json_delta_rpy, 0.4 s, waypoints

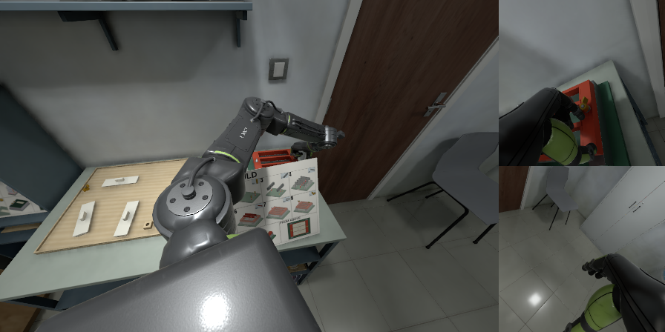R 332 -379 1210, 0 0 -100, 100 1 0, 96, tips 15 -12 123, 21 106 124, 4 106 125, -13 107 122, -28 104 102. L 527 527 909, 1 1 -100, 2 -100 -1, 26, tips 15 -18 124, 16 -74 125, 6 -44 74, -10 -41 66, -21 -39 60. Base. Head 66 43. Camera 57 75 1435, 30 67 -68, 91 -41 0

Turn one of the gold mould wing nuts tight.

{"right": {"position": {"x": -0.5, "y": -0.1, "z": 0.1}, "rotation": {"roll": -0.1, "pitch": 0.0, "yaw": 0.0}, "thumb": {"thumb_x": 0.0, "thumb_y": 0.1, "thumb_z": 0.0}}, "left": {"position": {"x": 1.1, "y": 36.5, "z": -0.9}, "rotation": {"roll": -0.3, "pitch": 0.1, "yaw": -1.1}, "thumb": {"thumb_x": 0.0, "thumb_y": -0.1, "thumb_z": 0.0}, "index": {"index_x": -0.6, "index_y": -0.9, "index_z": -0.3}, "middle": {"middle_x": -0.2, "middle_y": 0.0, "middle_z": -0.3}, "ring": {"ring_x": 0.0, "ring_y": 0.0, "ring_z": -0.4}, "little": {"little_x": 0.3, "little_y": 0.0, "little_z": 0.0}}, "base": {"forward": -0.1, "left": 0.0, "turn_left": 0.0}}
